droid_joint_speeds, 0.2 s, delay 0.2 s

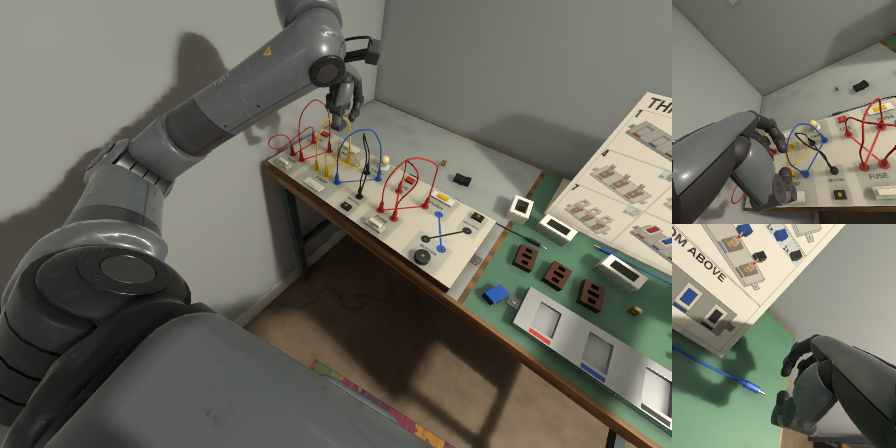R joints 37 71 -32 52 58 -50 13, 604 -724 875, -6 -20 -98, 90 -43 3, 9, tips 17 28 107, 26 65 109, 6 44 75, -13 40 67. L joints 40 64 -17 126 60 -101 58, 545 243 1050, -7 -5 -100, -99 -13 8, 10, tips 17 -28 108, 26 -64 109, 6 -44 75, -13 -40 66. Torso joints 581. Base. Head 28 52. Camera 116 35 1333, 54 29 -79, 47 -88 0

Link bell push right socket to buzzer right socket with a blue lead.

[-0.13, -0.13, -0.23, 0.16, -0.92, 0.02, 0.68, 0.90, 0.000, 0.000, 0.000, 0.000, 0.000, 0.000, 0.000, 0.000, 0.000, 0.000, 0.000, 0.000, 0.00, 0.00, 0.00, 0.01, 0.00, 0.00, 0.00, 0.89, 0.000, 0.000, 0.000, 0.000, 0.000, 0.000, 0.000, 0.000, 0.000, 0.000, 0.000, 0.000, 0.000, 0.000, 0.000, 0.00, 0.00, 0.00]
